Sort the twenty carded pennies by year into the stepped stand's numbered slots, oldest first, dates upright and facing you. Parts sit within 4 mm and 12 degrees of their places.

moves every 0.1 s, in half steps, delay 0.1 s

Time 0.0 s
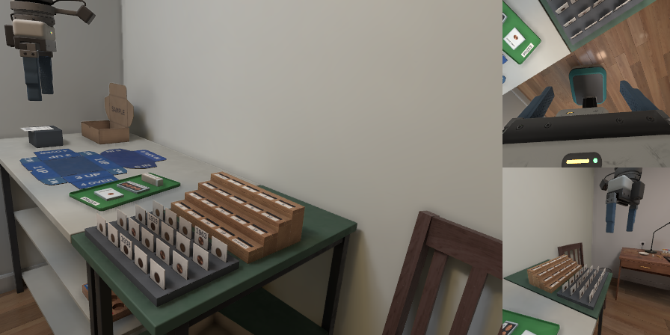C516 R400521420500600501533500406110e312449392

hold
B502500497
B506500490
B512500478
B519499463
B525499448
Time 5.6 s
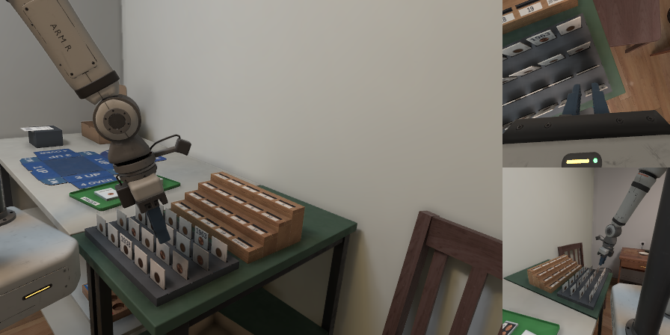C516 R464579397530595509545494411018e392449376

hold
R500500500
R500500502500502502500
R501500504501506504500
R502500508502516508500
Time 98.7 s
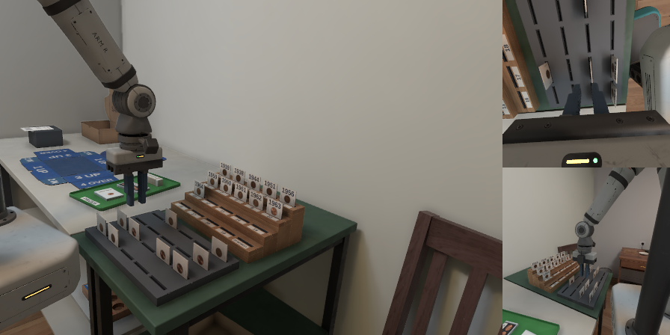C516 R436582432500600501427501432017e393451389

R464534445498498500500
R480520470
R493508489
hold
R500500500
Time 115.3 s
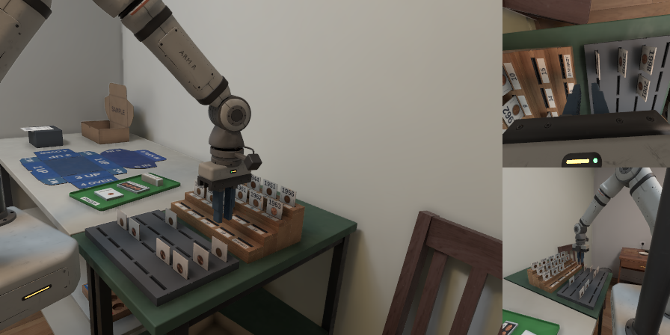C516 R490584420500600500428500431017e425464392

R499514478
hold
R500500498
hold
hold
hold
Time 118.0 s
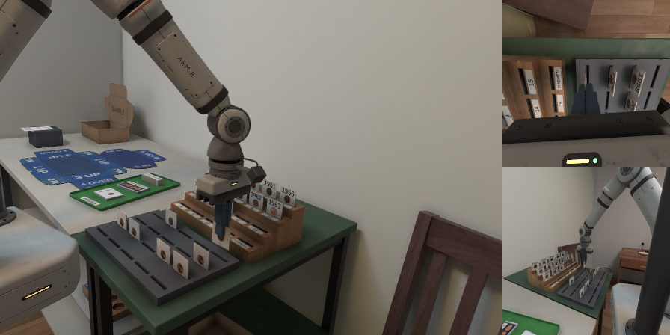C516 R490583418500600500445500417000e425463391

R512490540500394500500
R512500540500392500500
R515500542500390502500
R513500542500390502500
R512500540500390500500
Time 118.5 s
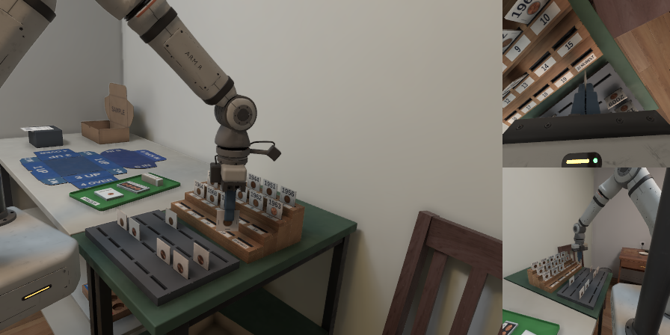C516 R494581428500600500534500406000e427466396

R512500540500390500500
R512498540500390500500
R513500542500390500500
R513500542500390500500
R514500540500390500500
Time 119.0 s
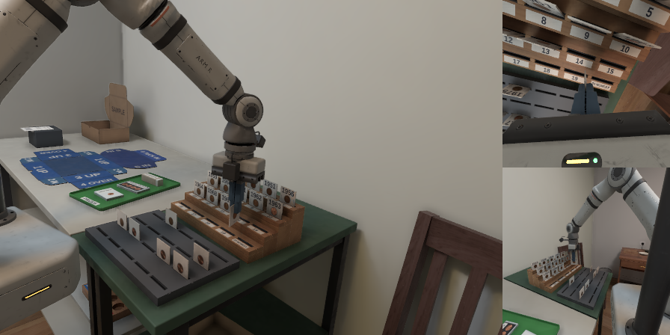C516 R497581439500600500597500475000e430470402

R512500538500390502500
R511500536502398501500
R510500531502410500500
R507500521500436500500
R503498512500464500500
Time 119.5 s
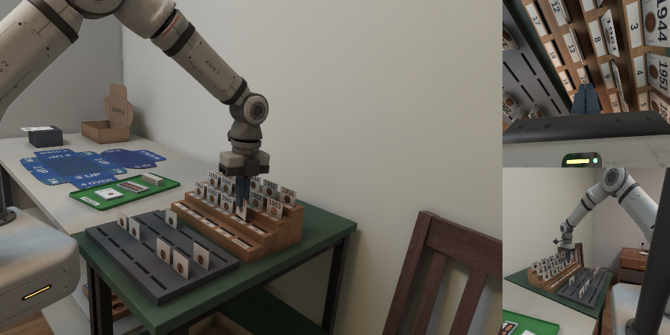C516 R500581447500600500581500558000e432473406

R501500506500486500500
hold
R500500500
R500500498500500500500
hold
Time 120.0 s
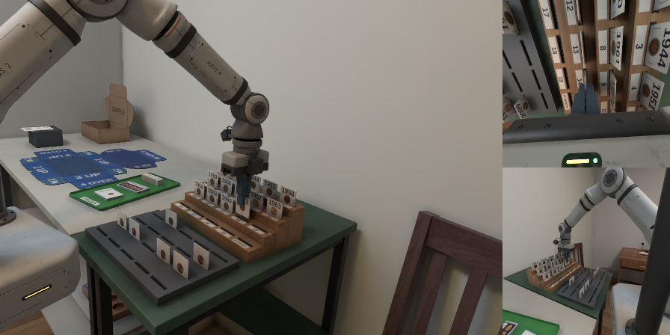C516 R500581449500600500575500566000e432474406

hold
R502504500
R502508500
R501514498
R500516500
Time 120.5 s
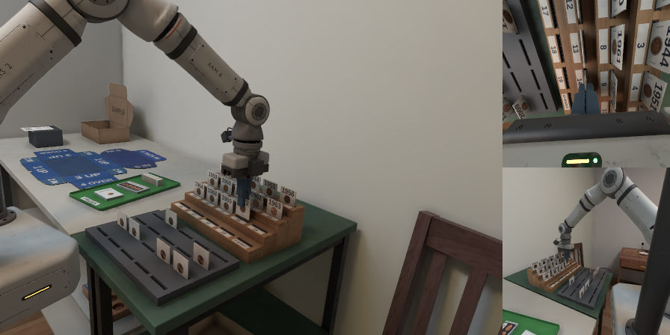C516 R500583448500600500575500566000e433474407

R500516500
R500514500500498500500
R500510500
R500506500
hold
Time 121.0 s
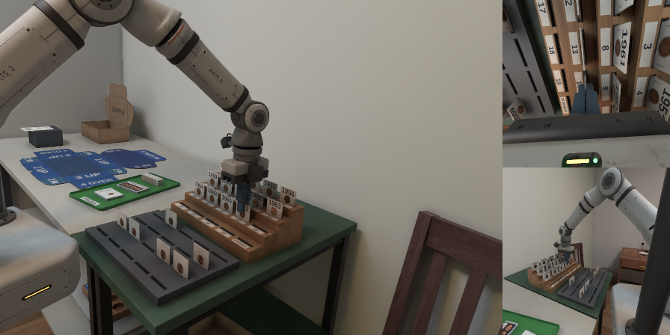C516 R500586448500600500574500567000e434475407

hold
hold
R500500500500500500517
hold
hold
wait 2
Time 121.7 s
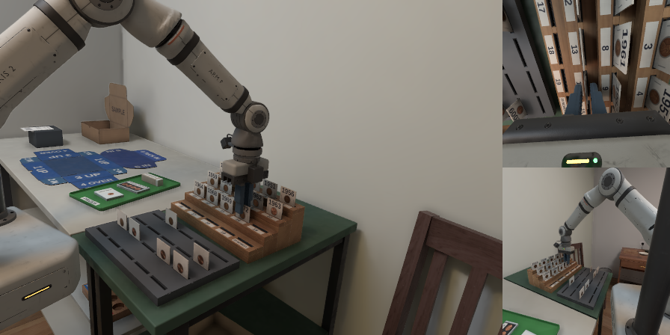C516 R500586448500600500574500567017e434475407

hold
R500496500
R500490500
R498478500
R498464499
R485462500
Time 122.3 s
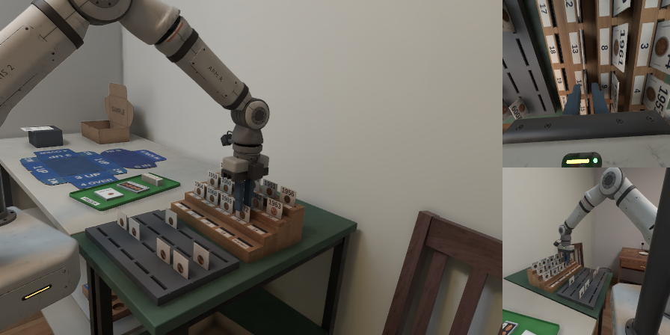C516 R500582448500600500574500567017e432474406

R465474500
R433490502
R404496505500498500500
R382502505
R371510505500496500500
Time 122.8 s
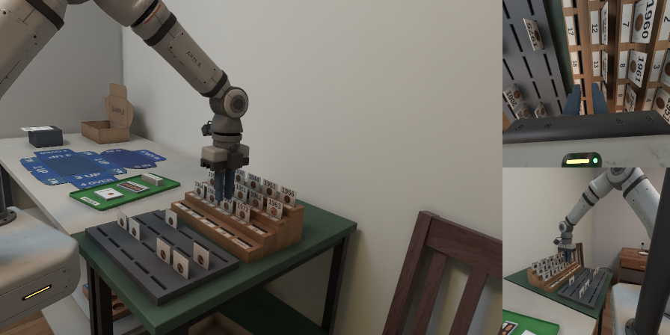C516 R482579449500600500574500568017e420465404

R377522504
R390534505
R416536502500498502500
R449528502
R477516499
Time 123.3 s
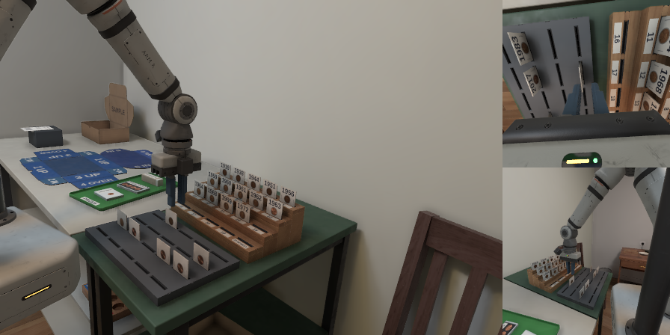C516 R457586450500600500572500569017e410460405

R492506500
hold
hold
hold
R500510502
R499520502
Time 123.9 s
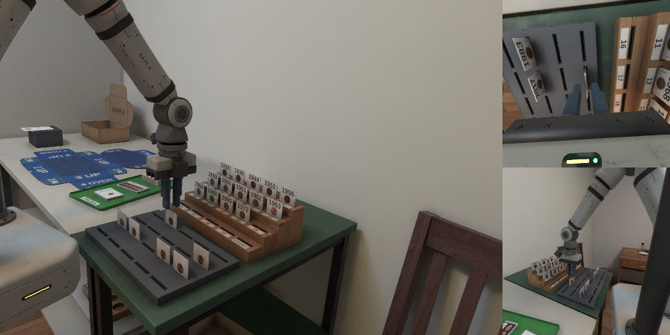C516 R456587450500600500572500569017e410460405

R499530502
R500532500
R500526500
R500518498500500500495
hold
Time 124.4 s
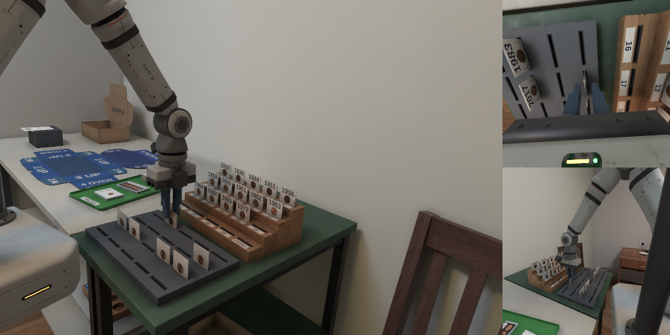C516 R456594451500600500572500569017e413463408

R500502500500498500495
R500500500500500500496
R500500500500500500497
hold
R500498500500500500497
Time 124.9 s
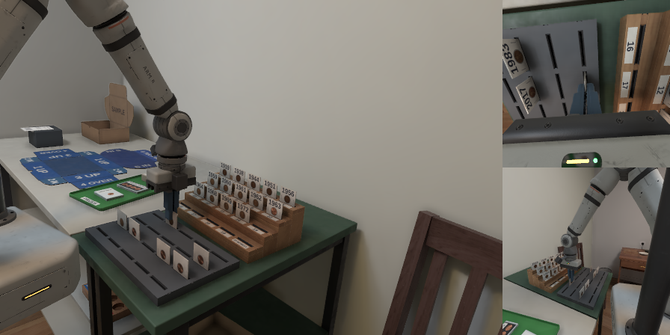C516 R456594450500600500572500569002e413463409

R500490500
R500480500
R504458499500508500500
R512440497500520500500
R527434493500548498500
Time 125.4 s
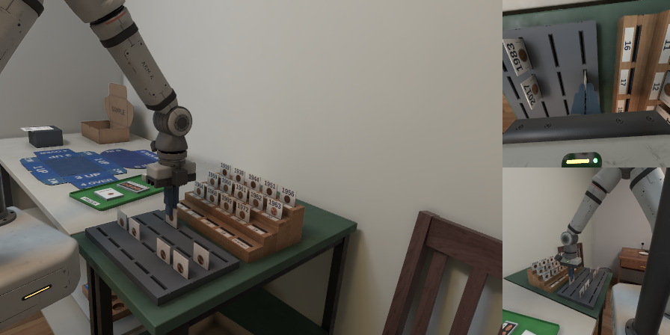C516 R457588450500600500575500567001e410460405

R543444489500576498505
R558464486500598500500
R566484482500608500490
R569496481500612500500
R568500483500612500500
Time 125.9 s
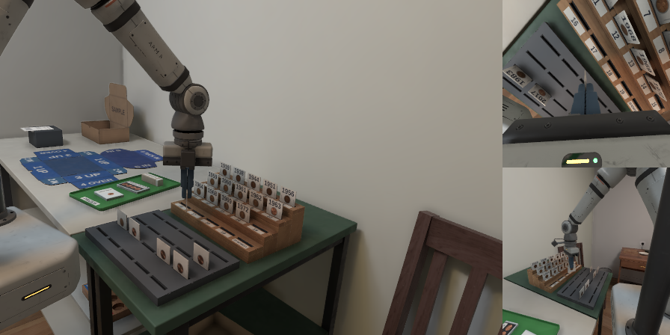C516 R470578447500600500600500498001e414461401

R568500483500612500500
R570500483500612498500
R569500481498614499500
R570500483500614498500
R568500483500612500500
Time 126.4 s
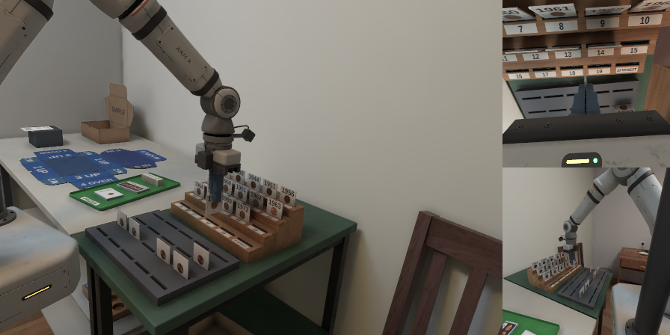C516 R487578442500600500553500415000e424466401

R568500483500612498500
R567500481500612498500
R567500481500612498500
R562506483500606500500
R554510486500594500500
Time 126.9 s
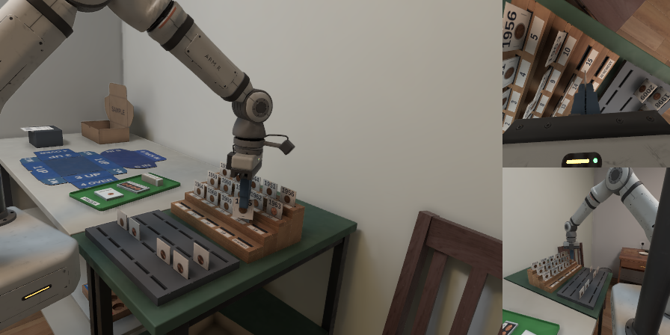C516 R505578437500600500458500409000e434473401

R537512491500564498500
R519510495500536498500
R506504499500516498500
hold
hold
